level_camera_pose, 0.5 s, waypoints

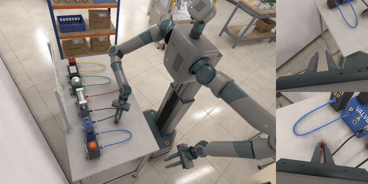R 21 1131 627, -14 86 -48, -96 0 28, 13. L 348 1023 306, -48 87 -6, -13 0 99, 30. Base. Camera 1153, 13 76 63, 99 -16 0
R505783407486586452404500528013 L587756327452587494487500599030 B500500500

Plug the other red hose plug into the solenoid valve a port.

R501767404471586458419500558006
